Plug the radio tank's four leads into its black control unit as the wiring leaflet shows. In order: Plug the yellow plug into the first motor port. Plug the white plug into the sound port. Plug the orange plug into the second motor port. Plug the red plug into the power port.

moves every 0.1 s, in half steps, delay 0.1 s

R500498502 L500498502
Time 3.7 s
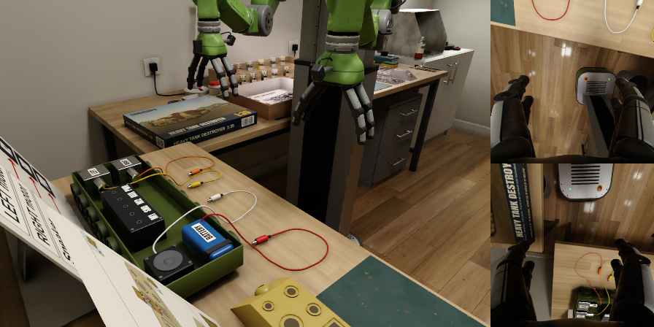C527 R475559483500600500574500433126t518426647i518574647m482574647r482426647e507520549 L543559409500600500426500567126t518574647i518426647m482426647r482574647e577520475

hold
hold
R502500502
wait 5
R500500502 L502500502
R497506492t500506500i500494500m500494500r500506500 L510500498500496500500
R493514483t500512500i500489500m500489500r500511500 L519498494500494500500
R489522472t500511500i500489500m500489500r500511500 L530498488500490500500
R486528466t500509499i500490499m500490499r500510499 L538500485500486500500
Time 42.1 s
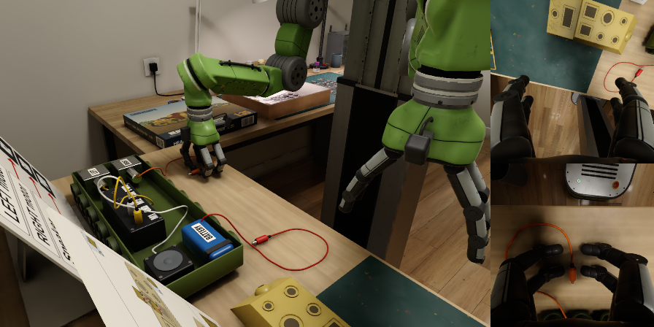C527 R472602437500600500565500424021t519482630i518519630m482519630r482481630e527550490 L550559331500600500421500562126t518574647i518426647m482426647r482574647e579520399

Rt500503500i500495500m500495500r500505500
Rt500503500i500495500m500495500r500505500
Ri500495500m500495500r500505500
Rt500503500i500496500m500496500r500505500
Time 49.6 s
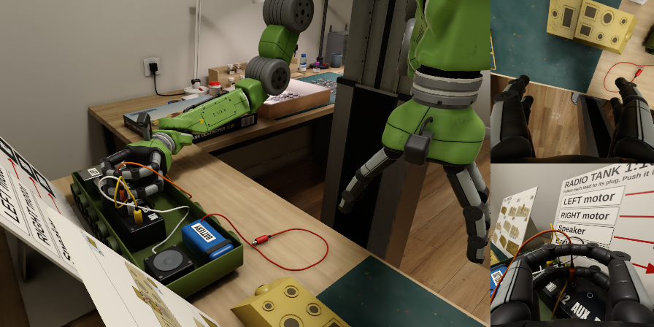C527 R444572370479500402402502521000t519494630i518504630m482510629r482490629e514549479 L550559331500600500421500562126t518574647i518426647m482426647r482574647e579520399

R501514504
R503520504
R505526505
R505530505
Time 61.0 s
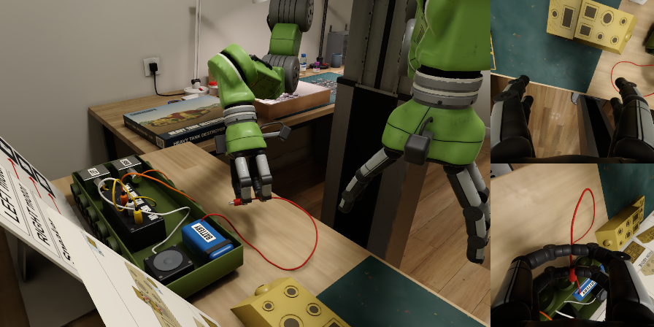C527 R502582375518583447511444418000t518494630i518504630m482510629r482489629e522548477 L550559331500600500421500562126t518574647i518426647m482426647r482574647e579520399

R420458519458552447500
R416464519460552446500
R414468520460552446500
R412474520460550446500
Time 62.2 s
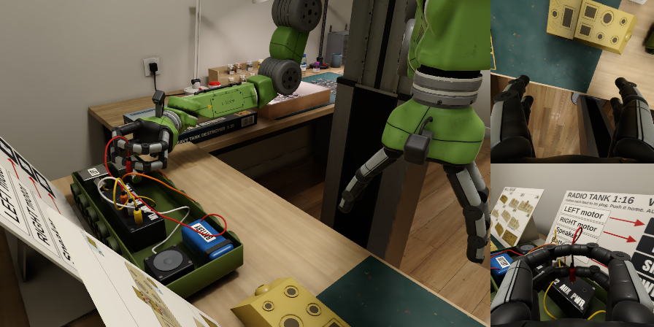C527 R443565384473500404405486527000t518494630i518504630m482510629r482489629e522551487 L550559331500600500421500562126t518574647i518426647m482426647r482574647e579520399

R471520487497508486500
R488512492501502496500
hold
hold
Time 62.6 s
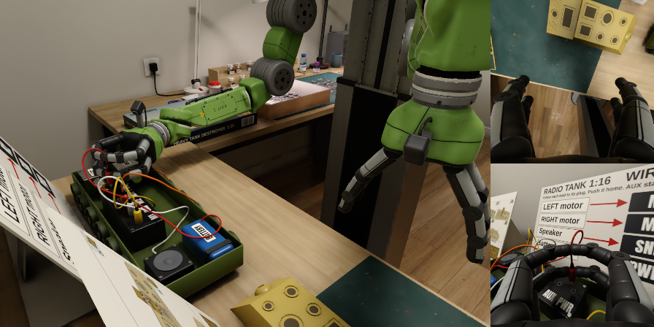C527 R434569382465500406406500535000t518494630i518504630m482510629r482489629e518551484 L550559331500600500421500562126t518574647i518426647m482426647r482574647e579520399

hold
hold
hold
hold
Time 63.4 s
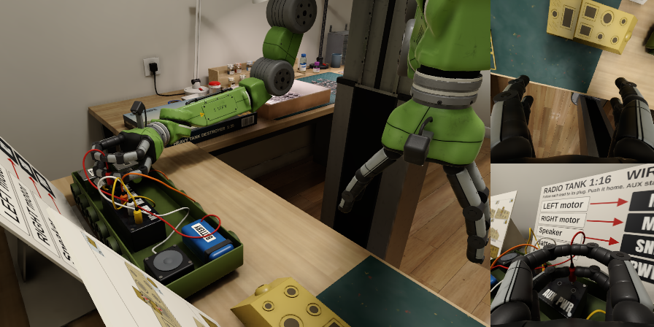C527 R434569382465500406406500535000t518494630i518504630m482510629r482489629e518551484 L550559331500600500421500562126t518574647i518426647m482426647r482574647e579520399

R501512504
R500510502
R500510502
R500512502
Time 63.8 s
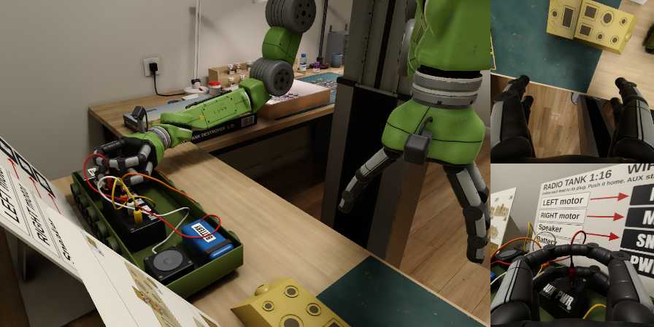C527 R434572382465500406406500535000t518494630i518504630m482510629r482489629e517551484 L550559331500600500421500562126t518574647i518426647m482426647r482574647e579520399

R503516504
R503520504
R503526504
R503530504
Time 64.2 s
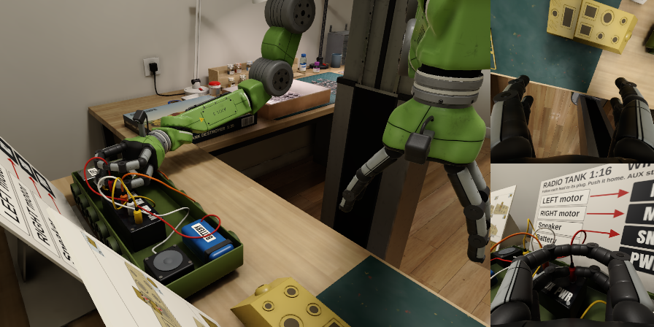C527 R435575382465499406406500535000t518494630i518504630m482510629r482489629e516551483 L550559332500600500421500562126t518574647i518426647m482426647r482574647e579520399

R503524504
hold
Rt500520483
Rm500471477
hold
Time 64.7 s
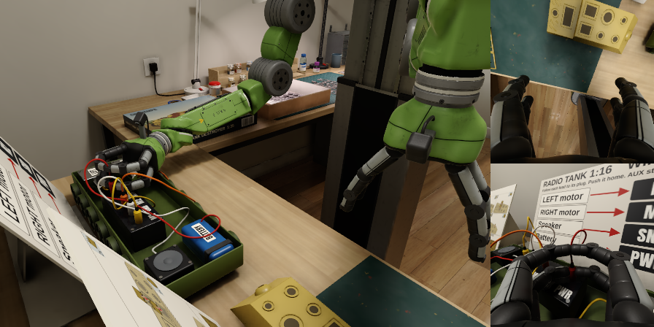C527 R434575382465499406406499535000t518494630i518504630m482510629r482489629e516551483 L551559332500600500421500562126t518574647i518426647m482426647r482574647e579520399

hold
R503516504
R502508502
R502502502
R502498502
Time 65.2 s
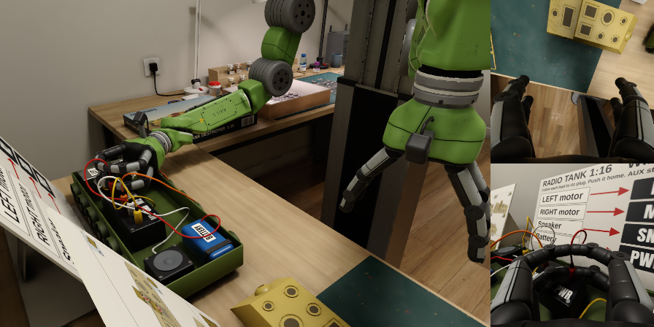C527 R434575382465500406406500535000t518494630i518504630m482510629r482489629e516551483 L550559331500600500421500562126t518574647i518426647m482426647r482574647e579520399

hold
R502498502
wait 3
Rt500513489i500479482m500479485r500522485
Rt500498498i500498495m500495496r500505496
Rt500488500i500514500m500508501r500493501
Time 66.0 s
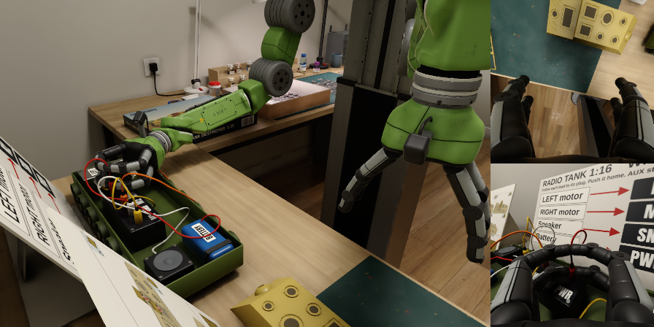C527 R435575383465500406406500535000t518494630i518504630m482510629r482489629e517551483 L550559331500600500421500562126t518574647i518426647m482426647r482574647e579520399

Rt500487502i500516501m500510502r500490502
R500498500t500488502i500516502m500510502r500490502
Rt500496501i500507501m500506501r500494501
Rm500501500r500499500
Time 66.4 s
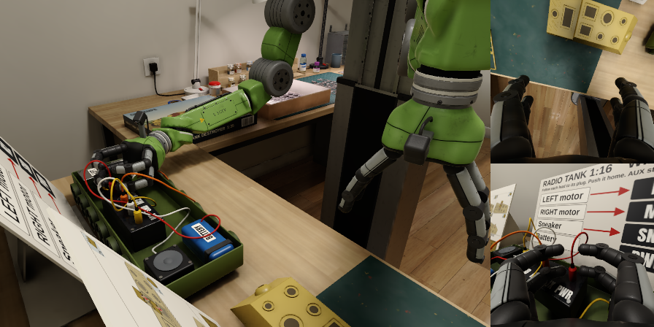C527 R435575382465500406406500535025t518479631i518520630m482520631r482480631e517551483 L550559331500600500421500562126t518574647i518426647m482426647r482574647e579520399

Ri500499500
hold
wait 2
R508492519t500494500i500506500m500506500r500494500
R515484540t500488501i500512500m500511500r500489500
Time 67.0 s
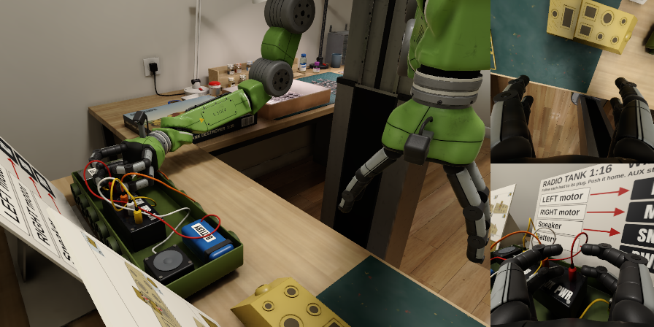C527 R435575382465500406406500535024t518480631i518520630m482520631r482480631e517551483 L550559331500600500421500562126t518574647i518426647m482426647r482574647e579520399

R523474559t500486505i500516507m500516507r500484507
R527464568t500486510i500518514m500518514r500482514
R527458570t500488514i500514514m500514514r500486514
R527456568t500492510i500508509
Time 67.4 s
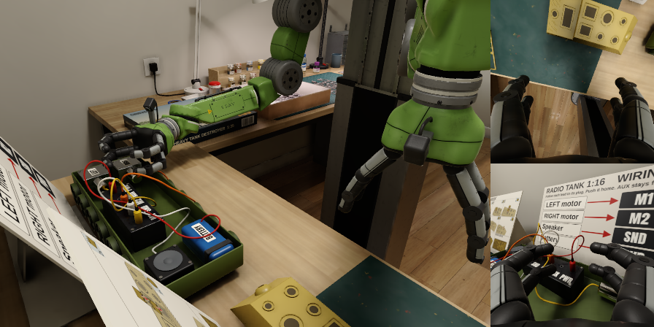C527 R439570394465500406406500535056t518465636i518536638m482537638r482463638e526552490 L550559331500600500421500562126t518574647i518426647m482426647r482574647e579520399

R524456563
R520458551
R513466538
R509476527t500499500
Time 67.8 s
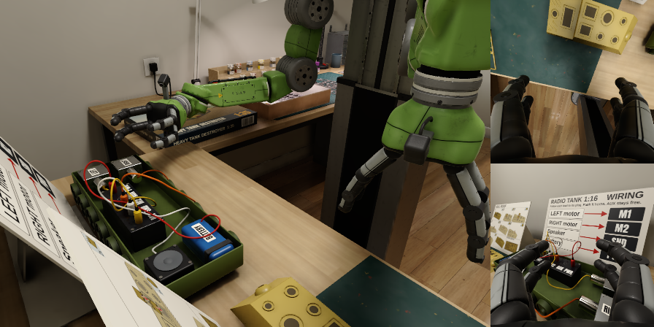C527 R444560407465500406406500535072t519457647i518545647m482544646r482456646e537550495 L550559331500600500421500562126t518574647i518426647m482426647r482574647e579520399

R506488513
hold
hold
R500498502
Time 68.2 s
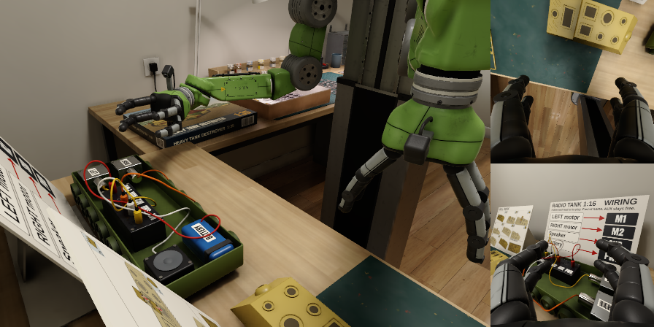C527 R445557411465500406406500535073t519456647i518544647m482544646r482456646e539550495 L550559331500600500421500562126t518574647i518426647m482426647r482574647e579520399

hold
hold
hold
hold
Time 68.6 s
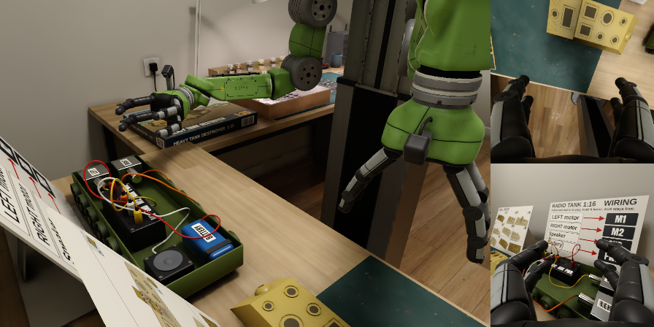C527 R445557411465500406406500535073t519456647i518544647m482544646r482456646e539550495 L550559331500600500421500562126t518574647i518426647m482426647r482574647e579520399

hold
hold
hold
hold
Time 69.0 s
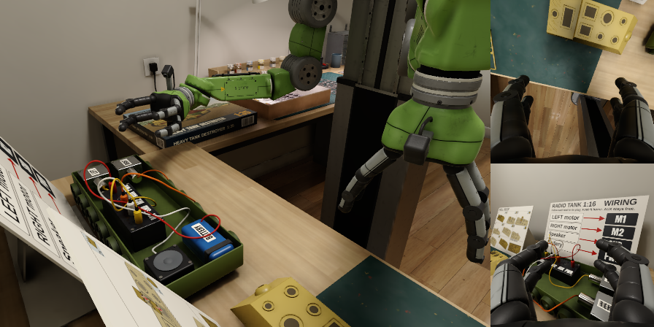C527 R445557411465500406406500535073t519456647i518544647m482544646r482456646e539550495 L550559331500600500421500562126t518574647i518426647m482426647r482574647e579520399

done
